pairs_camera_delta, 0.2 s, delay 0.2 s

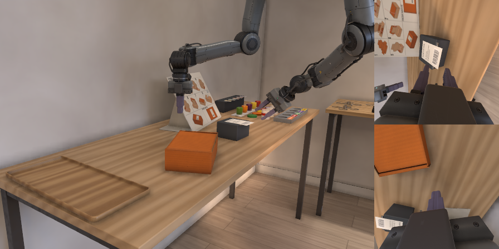R -29 -61 1282, -1 97 24, -98 -5 17, 0. L 324 -50 1324, -60 53 60, 51 83 -22, 36. Base. Camera 402, 2 -97 -24

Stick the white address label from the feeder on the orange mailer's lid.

R: position x=+0 y=+0 z=+0 | L: position x=-13 y=+14 z=+18 rotation rx=+0.0 ry=-0.2 rz=-0.2 | base forward=+0 left=+0 turn_left=+0.0
